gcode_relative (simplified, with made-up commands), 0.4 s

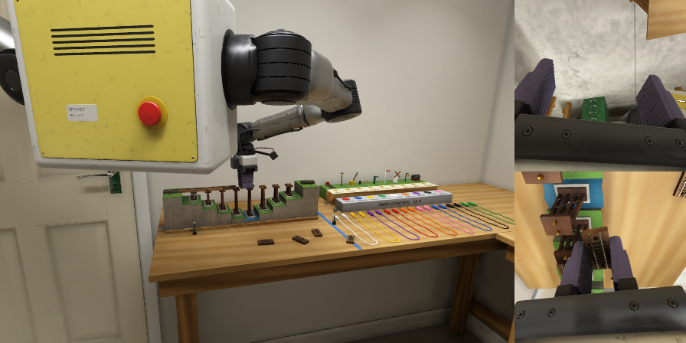R 493 -80 157, 0 0 -100, -85 -53 0, 23. L 302 410 602, 0 0 -100, 0 -100 0, 94. Base. Camera -502 -285 444, 96 16 -24, 16 -99 0

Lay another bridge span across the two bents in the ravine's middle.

T1 G91 G1 X34.0 Y17.7 Z3.4 A0.1 B0.0 C-7.9 S0.4
